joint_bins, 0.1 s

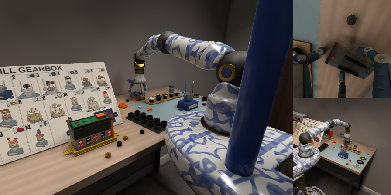R joints 0 70 -8 41 9 69 3, 702 -35 21, 0 0 -100, 99 -16 0, 89, tips 0 -53 147, 46 26 146, -45 26 146. Torso joints 593. Base. Camera -181 448 332, 81 -50 -30, -52 -85 2

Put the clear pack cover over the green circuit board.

128 128 128 128 128 128 128 145 128 131 128 125 126 128 131 126 128 128 128 128 128
